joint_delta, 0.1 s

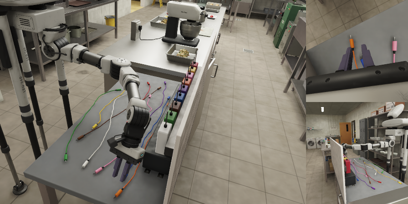R joints -3 85 88 64 76 70 46, 782 -414 63, -10 -45 -89, -97 23 -1, 23. Torso joints 664. Base. Camera 1002 -885 717, -22 81 -55, 95 31 9

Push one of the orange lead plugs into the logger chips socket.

R533497506450501511530500 B500500500
